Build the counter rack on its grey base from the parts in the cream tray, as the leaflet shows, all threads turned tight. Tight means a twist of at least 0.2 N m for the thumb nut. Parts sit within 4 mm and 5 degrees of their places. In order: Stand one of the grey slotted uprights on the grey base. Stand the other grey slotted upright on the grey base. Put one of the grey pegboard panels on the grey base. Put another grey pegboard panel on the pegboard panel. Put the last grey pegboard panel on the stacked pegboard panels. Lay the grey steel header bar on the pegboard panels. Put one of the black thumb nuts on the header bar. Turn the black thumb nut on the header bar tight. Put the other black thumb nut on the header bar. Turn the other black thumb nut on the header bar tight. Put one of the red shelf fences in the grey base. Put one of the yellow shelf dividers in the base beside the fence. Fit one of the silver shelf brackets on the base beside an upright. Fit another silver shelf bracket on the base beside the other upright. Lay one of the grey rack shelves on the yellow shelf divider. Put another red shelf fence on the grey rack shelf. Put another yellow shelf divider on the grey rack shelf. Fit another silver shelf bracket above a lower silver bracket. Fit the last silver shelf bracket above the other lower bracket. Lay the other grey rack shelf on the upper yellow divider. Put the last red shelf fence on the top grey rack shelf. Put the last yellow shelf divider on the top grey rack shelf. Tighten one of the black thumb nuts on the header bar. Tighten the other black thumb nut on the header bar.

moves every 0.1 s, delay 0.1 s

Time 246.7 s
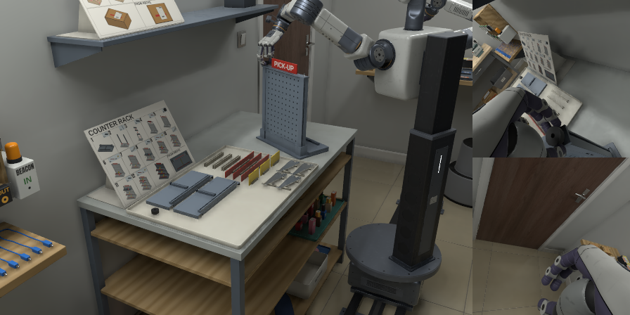C524 R730600860496600500449498586017t515531625i524563625m506563626r490540566l478539559e809579795 L532606760500600499582500558021t515474624i524437626m506437625r490460566l479461559e566544695

L500500499501547500500t501479494i498510497m500508497
L500500498501555500500i498511497r500500497l501499497
L500500499500557500500t501482495r500500497
L500500500500556500500t500487497i499509497m500506498l500500498
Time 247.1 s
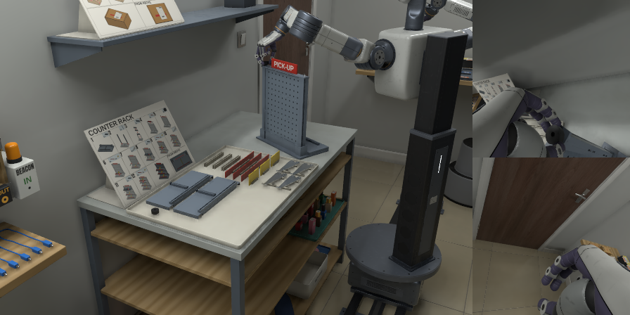C524 R730599860496600500449498586017t515531625i524563625m506563626r490540566l478539559e809579795 L532606760500600500600500498019t516471624i524437626m506437625r490460562l479460556e563558678

L500500500500556500500t500485496i498510497r500500497l500500498
L500500501500556500500t501482494i498511496m499507497l500500498e488602504
L500500501500558501500t501484495i498510497r500499497l500499498e493579514
L500500500500558501500t501482494i499511496l500499498
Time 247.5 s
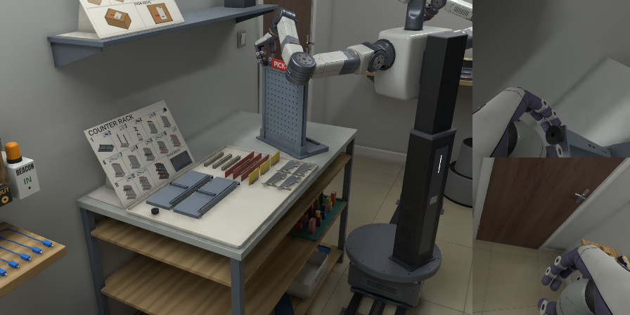C524 R730599860496600500449498586017t515531625i524563625m506563626r490540566l478539559e809579795 L532606760501600500571500430019t515471624i524437626m506437625r490460559l479460553e559594670

L500500499500558501500t501484495i499510497m500506498r500499498l500499498
L501500500500553500500t501482494i498511496m500507497r499499498
L500500499500545500500t501481494e504445486
L499500498500539500500r499499499
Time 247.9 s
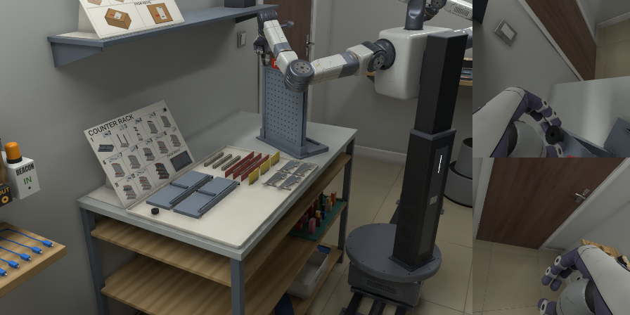C524 R730599860496600500449498586017t515531625i524563625m506563626r490540566l478539559e809579794 L532606760500600500504500400018t515471624i524437626m506438625r490458556l478459551e558602673

L500499499500535500500r500499499
L500499501501532500500
L500500503501525500500
L500500502501514500500t500487496i499509497m500505498r500499500
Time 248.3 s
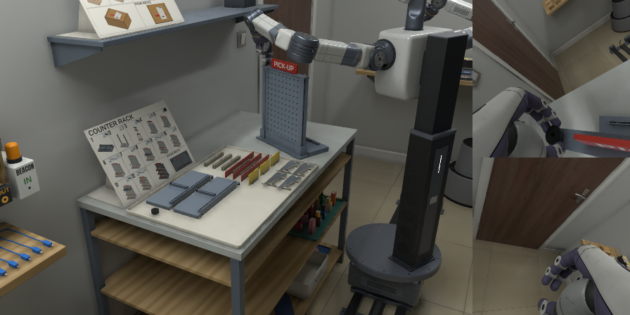C524 R730599860496600500449498586017t515531625i524563625m506563626r490540566l478539559e809579795 L532606760500600500459500409018t515471624i524437625m506438625r490458556l478458551e560576671

L500499500i499509498m500504499
hold
hold
hold
